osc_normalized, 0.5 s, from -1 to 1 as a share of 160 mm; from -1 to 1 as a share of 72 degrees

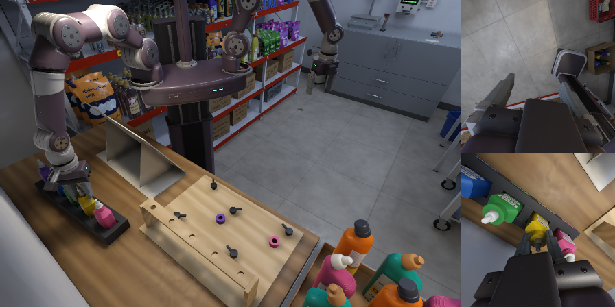R 347 -473 131, 0 0 -100, 15 99 0, 33. L 239 499 295, 0 0 -100, 0 -100 0, 94. Base. Camera 1036 -225 762, -72 29 -64, 36 93 1

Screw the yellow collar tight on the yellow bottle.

[0.001, -0.003, 0.000, 0.004, 0.000, -0.098, 0.50, 0.000, 0.000, 0.000, 0.000, 0.000, 0.000, -1.00, 0.000, 0.000, 0.000]
